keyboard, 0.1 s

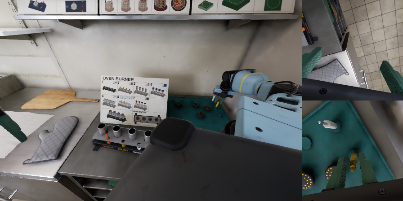R 480 465 626, 7 98 16, 91 0 -42, 24. L -315 199 95, 0 100 0, -57 0 -82, 110. Base. Head -55 36. Camera 538, 0 59 81, 100 0 0

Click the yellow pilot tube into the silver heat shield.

R> f2
